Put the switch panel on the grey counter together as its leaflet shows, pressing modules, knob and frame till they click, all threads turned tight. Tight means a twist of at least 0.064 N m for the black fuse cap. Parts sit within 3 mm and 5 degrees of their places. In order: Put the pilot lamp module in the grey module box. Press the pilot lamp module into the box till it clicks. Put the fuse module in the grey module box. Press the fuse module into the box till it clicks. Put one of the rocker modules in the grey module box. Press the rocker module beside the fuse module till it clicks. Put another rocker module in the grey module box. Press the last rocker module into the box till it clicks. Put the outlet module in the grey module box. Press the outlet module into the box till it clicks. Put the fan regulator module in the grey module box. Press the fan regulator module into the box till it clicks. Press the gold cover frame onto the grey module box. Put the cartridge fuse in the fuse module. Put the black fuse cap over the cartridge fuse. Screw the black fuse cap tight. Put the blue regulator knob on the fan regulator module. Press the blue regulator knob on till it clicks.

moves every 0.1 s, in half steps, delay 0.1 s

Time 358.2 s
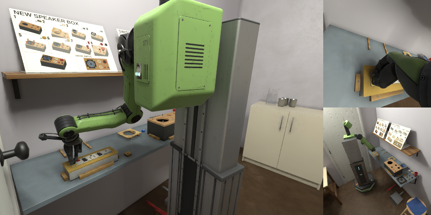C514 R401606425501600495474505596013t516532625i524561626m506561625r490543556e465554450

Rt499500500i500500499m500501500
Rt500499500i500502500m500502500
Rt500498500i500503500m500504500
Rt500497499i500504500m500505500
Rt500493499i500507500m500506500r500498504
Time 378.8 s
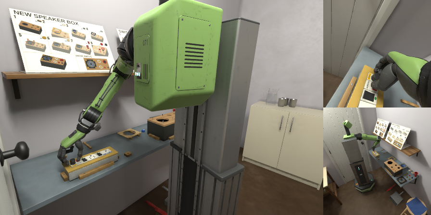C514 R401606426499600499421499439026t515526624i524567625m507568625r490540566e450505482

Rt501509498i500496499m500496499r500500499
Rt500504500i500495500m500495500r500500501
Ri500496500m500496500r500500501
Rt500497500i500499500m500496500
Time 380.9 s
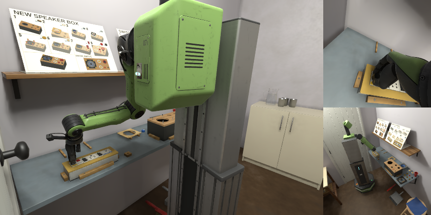C514 R401606425501600494465506594013t512533624i524560625m506562625r490542556e466553452

R500500500503538497500
Rt507518494r499501499
R501500502500500500500
hold
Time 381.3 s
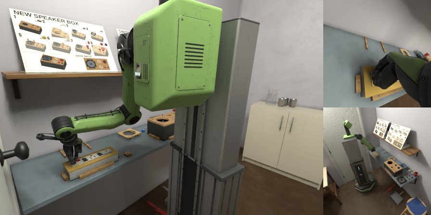C514 R401606425501600496482504598013t511533624i523560625m506562625r490543556e464555448

Rt505510497i499496498m500495498
Rt500501500i500499500m500499500
Rt500499500i500501500m500501500
Rt500498500i500503500m500503500
Rt501497500i500504500m500504500
Rt501495500i500506500m500505500r501499503
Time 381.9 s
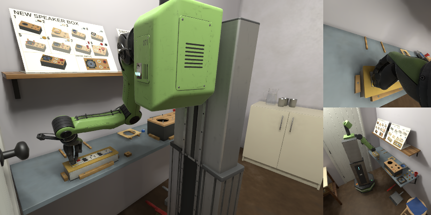C514 R401606426501600496481504598019t511530624i524563625m507565625r489543555e464555448

Rt503496500m500502500r501499505
Rt503497500m500501500r500499505
Ri500502500r500499506
Rr500499505
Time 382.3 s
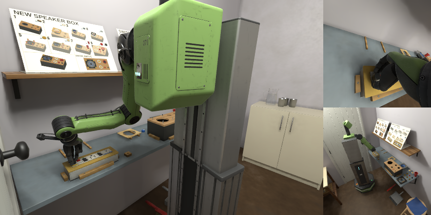C514 R401606426501600496481505598027t514526624i524568625m507568625r490542562e464555448

R500500500498488501500t501500500r500499504
R500498500498464501500r500499502
R501498502498446501500
R501498502500440500500
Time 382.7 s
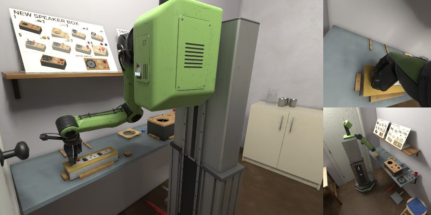C514 R401606426501600495464505593028t515526624i524569625m507568625r490540566e465554451

R502500499500450500500
R500500497498474501500
hold
hold
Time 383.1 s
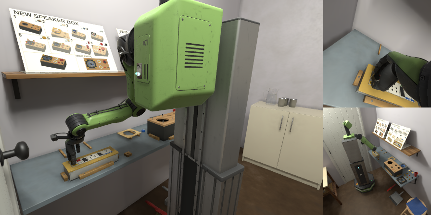C514 R401606426502600495439505579028t515526624i524569625m507568625r490540566e469548459

hold
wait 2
R500502500
hold
hold
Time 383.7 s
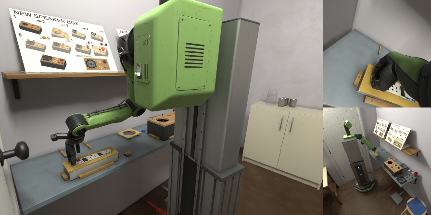C514 R401606426502600495440505579028t515526624i524569625m507568625r490540566e469548459

hold
Rt500506500i500494500m500493500
Rt500511500i500490500m500490500
Rt500505500i500494500m500496500
Rt501505499i499500500m500499499
Rt502513495i499498498m499494496r500500497
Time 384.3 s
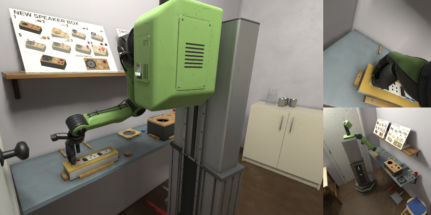C514 R401606426502600495440505579017t515531624i524562625m507563625r490540566e469548459

Rt503522492i498492497m499490495
R500500500500512500500t502517494i499493497m499491496r500500497
R500500500500536497500t502517494i499492498m500490496r500500497
R500500500500554497500t502520493i499491498m500488496
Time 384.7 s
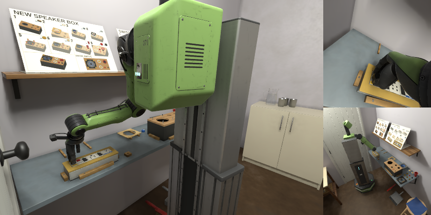C514 R401606426502600494450506586014t515533623i523561624m506563624r490540562e468550456

R500500500502560499500t502519493i499493498m500489496r500500497
R502500499503550500500t504517494i499494498r500501497
R503500500502526499500t506520493i498494498m499487495
Rt508523491i498493497m499486494r500501498
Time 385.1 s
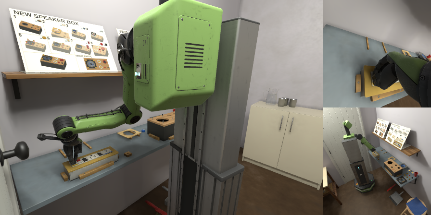C514 R401606425500600495480505598013t511533623i524559624m507563625r490541558e464555449

Rt508524490i498492497m499485493r500501498
hold
R501504502r500501499
R501510504
R501514504
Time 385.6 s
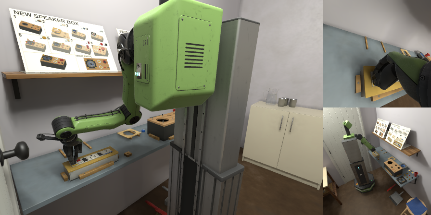C514 R401607426500600495481505598012t512533623i523559624m507562624r490543556e464555448

Rt509525490m498486494r500501500
R501512504
hold
R503508503
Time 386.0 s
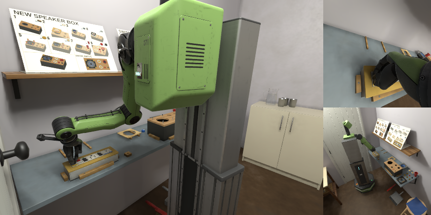C514 R400607426500600495481505598012t513533623i523558624m505562624r490543556e464555448

R503500500
R503496500
hold
hold
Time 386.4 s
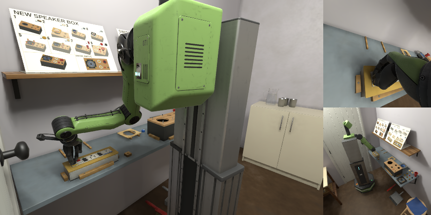C514 R400606426501600495481505598012t514533623i523559624m505562624r490543556e464555448

Rt506520493i499494498m500489496
Rt502508498i500498499m500496499
Rt500499500i500501500m500501500
R502500499t500498500i500502500m500502500
Rt500498500i499503500m500503500
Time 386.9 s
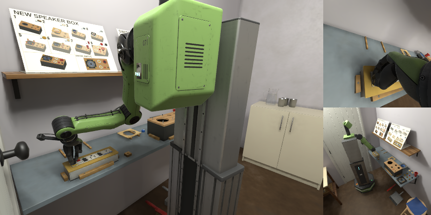C514 R401606426501600496481505598016t514531624i524560624m505563625r490543556e464555448

Rt500497500i500504500m500504500
Rt501491500i500510501m500508500r500498504
Ri500509501r500499505
Rr500499505
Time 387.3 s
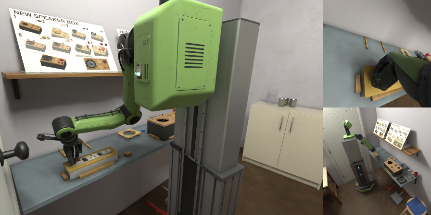C514 R401606426501600495481505598025t514527624i524566625m505568625r490543557e464555448

Rm501501500r500499505
Rr500499504
Rr500499503
Rr500499502
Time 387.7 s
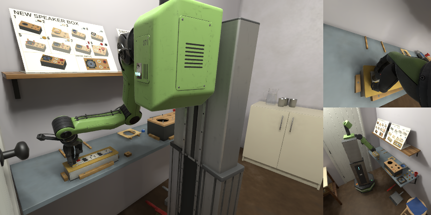C514 R401606425501600495481505598035t514522624i523572625m506572625r490541564e464555448

hold
hold
R500496500
R500482500e500484500
R500466500e500466500
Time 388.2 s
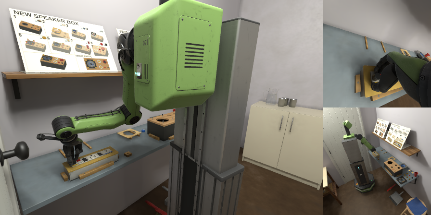C514 R401605425501600495481505598036t514521624i523572625m506572625r490540566e464554448

R500458500e501456502
R501460502e501458502
R501470502e501470502
hold
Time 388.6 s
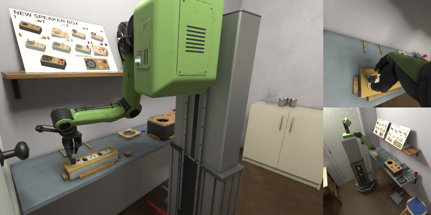C514 R401597425501600495481505598036t514521624i523572625m506572625r490540566e464547448

hold
hold
hold
hold
E508502
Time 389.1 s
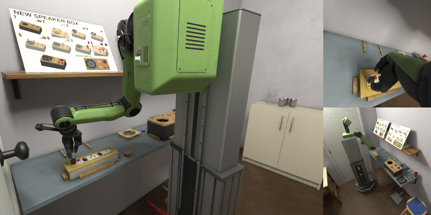C514 R401597426501600495481505598036t514521624i523572625m506572625r490540566e464545448

E532505
E565510
E598514
E623518
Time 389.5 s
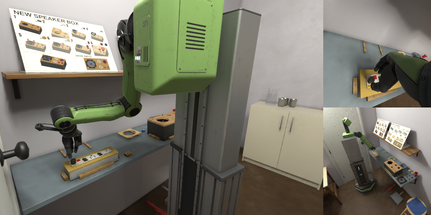C514 R401597426501600495481505598036t514521624i523572625m506572625r490540566e464545448

E635519
E632519
E614516
E584512
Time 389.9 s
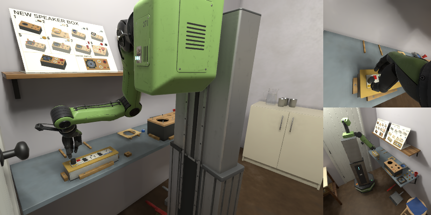C514 R401597426501600495481505598036t514521624i523572625m506572625r490540566e464545448

hold
hold
hold
hold
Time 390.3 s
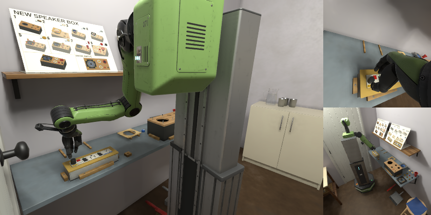C514 R401597426501600495481505598036t514521624i523572625m506572625r490540566e464545448

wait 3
B500500499
B500500493
B500500482
B500500470
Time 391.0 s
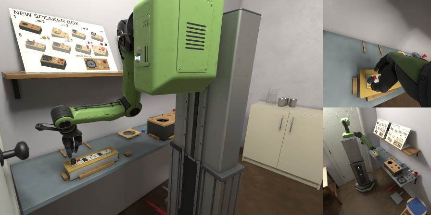C514 R401597427501600495482505598036t514521624i523572625m506572625r490540566e466545450

B500500459
R502500502 B500500450
R502500502500502500500 B500500441
B500500434
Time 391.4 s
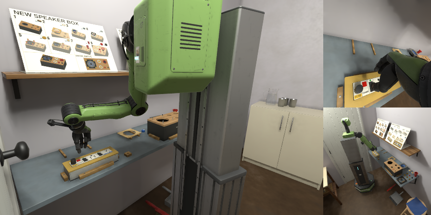C514 R408597439500600495493505600036t515521624i523572625m506572625r490540566e473545454

B500500429
B500500425
B500500422
B500500421
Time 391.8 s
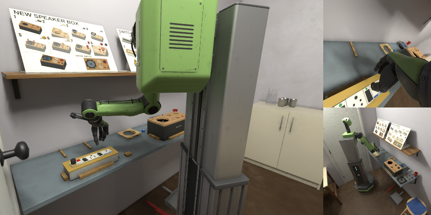C514 R423597461499600496515504599036t515521624i523572625m506572625r490540566e490545461

B500500422
B500500424
B500500429
B500500435
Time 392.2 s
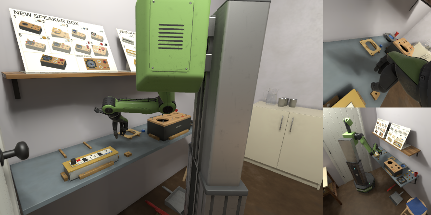C514 R448597482498600496540504591036t514521624i523572625m506572625r490540566e515545465

B500500443
B500500452
B500500461
B500500471
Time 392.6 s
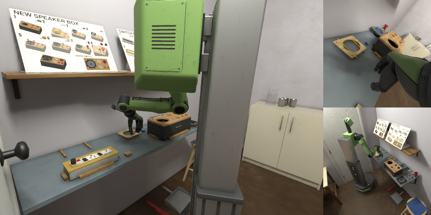C514 R466597491497600496555505584036t515521624i523572625m506572625r490540566e528545464

B500500482
R497498499500498500500
hold
hold
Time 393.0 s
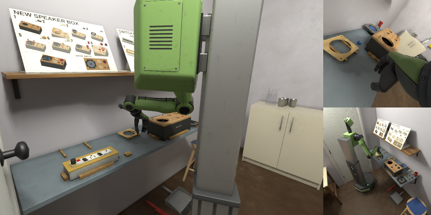C514 R471596494497600496558505581036t515521624i523572625m506572625r490540566e531545464

hold
R500500500
hold
hold
R493506519502500499500t500497500i500503500m500503500
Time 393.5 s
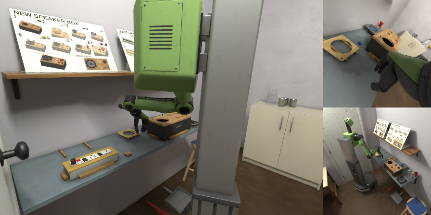C514 R471596493497600496558505582036t515521624i523572625m506572625r490540566e531545464

R483512541502500496500
R476518563504502495500
R474518578504504495500
R476516586503504493500
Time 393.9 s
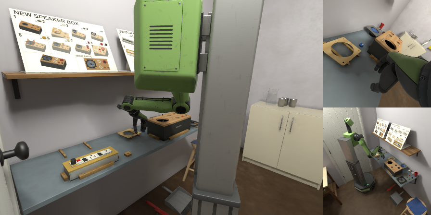C514 R467600504500600498559502581041t514519624i523575625m506575625r490540566e523545468

R478512589503504493500
R483506589504506495500
R487502591502506496500
R493500594501508494500
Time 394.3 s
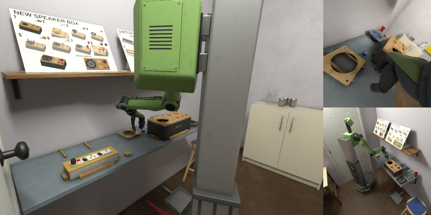C514 R463602523504600499562498578041t514519624i523575625m506575625r490540566e510542474

R499498593500508496500
R507494590500510496500
R515490587498510497500
R521488579496510498500
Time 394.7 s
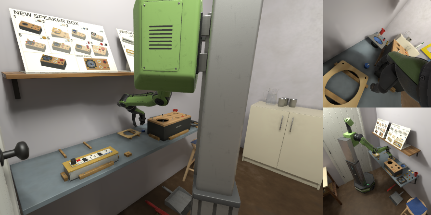C514 R463602543508600497567497574041t514519624i523575625m506575625r490540566e498535481

R525488569494510499500
R524490549494510499500
R522490531496508500500
R512494516497504499500
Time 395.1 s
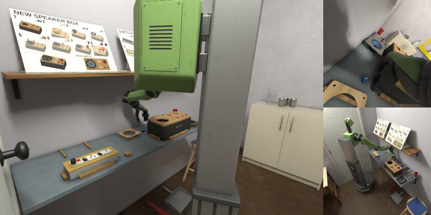C514 R468600556508599492573500569041t514519624i523575625m506575625r490540566e489526487

hold
hold
hold
R499508498505508504500
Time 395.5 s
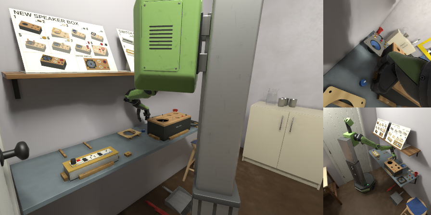C514 R469599557508599491573500568041t514519624i523575625m506575625r490540566e488526487

R498516497510516508500
R497518495514520510500
R500516496513518509500
R498510497509512506500
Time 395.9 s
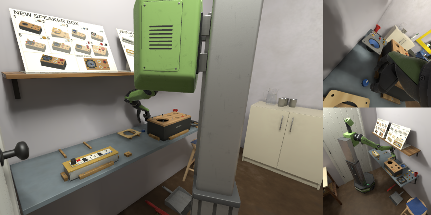C514 R468602557503600496579500561041t514519624i523575625m506575625r490540566e488527486

hold
R500500500
hold
hold
hold
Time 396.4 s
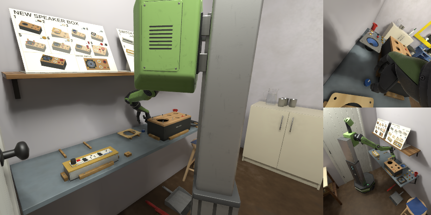C514 R468603556500600500582500557041t514519624i523575625m506575625r490540566e488527486

R500502500
R500516500e500516500
R500534500e500536500
R500548500e500546500
R498552501e497544499
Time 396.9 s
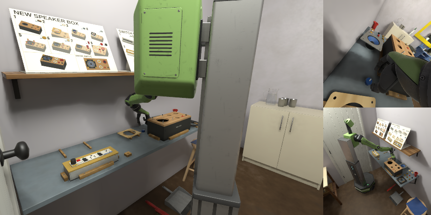C514 R468610556500600500582500557041t514519624i523575625m506575625r490540566e488534486

R498552501e497544499
R497548499e499544498
R497536499e503544501
R498520501e504532502
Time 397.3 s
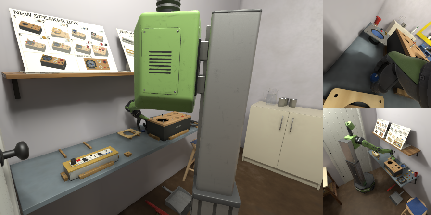C514 R468620556499600500582500557041t514519624i523575625m506575625r490540566e488544486

Re503510501
hold
hold
hold
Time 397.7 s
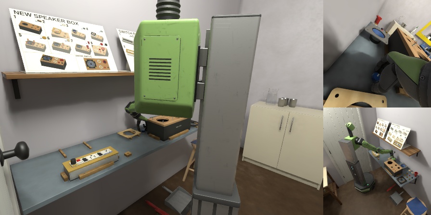C514 R468621557500600500582500557041t514519624i523575625m506575625r490540566e488545486

hold
Rt501508500i500492500m500491500
Rt501511500i500489500m500489500
Rt500510501i500489500m500489500
Rt500508501i500496500m500495500
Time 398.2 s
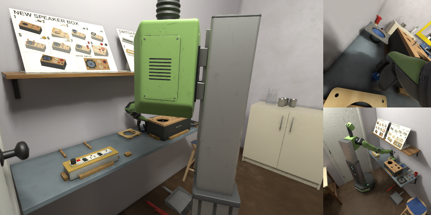C514 R468621557500600500582500557024t515527624i523566625m506566625r490540566e488545486

Rt500497500i500496500m500501500
Rt501511496i499494498m499494497r500500499
Rt502524491i498488496m499487495r500500497
Rt503528489i498488495m499487494
